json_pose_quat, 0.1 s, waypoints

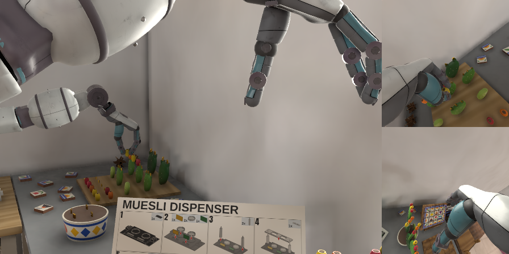R 696 -651 560, 8 -6 -99, 80 -59 10, 119, tips 21 -14 152, 30 130 154, 6 130 155. L 705 553 172, -2 4 -100, -100 -1 2, 9, tips 22 -43 154, 34 -72 154, 9 -72 155. Camera 363 -1115 629, 34 92 -21, 94 -35 1
{"right": {"position": [0.696, -0.651, 0.560], "rotation": [0.047, 0.893, 0.448, 0.022], "gripper": 0.119, "thumb": [0.021, -0.014, 0.152], "index": [0.030, 0.130, 0.154], "middle": [0.006, 0.130, 0.155]}, "left": {"position": [0.705, 0.553, 0.172], "rotation": [0.006, -0.711, 0.703, 0.023], "gripper": 0.009, "thumb": [0.022, -0.043, 0.154], "index": [0.034, -0.072, 0.154], "middle": [0.009, -0.072, 0.155]}}

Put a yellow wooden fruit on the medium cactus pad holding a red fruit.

{"right": {"position": [0.697, -0.651, 0.560], "rotation": [0.046, 0.892, 0.448, 0.023]}, "left": {"position": [0.746, 0.560, 0.162], "rotation": [0.011, -0.650, 0.759, 0.019], "gripper": 0.000, "thumb": [0.022, -0.051, 0.152], "index": [0.033, -0.072, 0.154], "middle": [0.008, -0.067, 0.153]}}
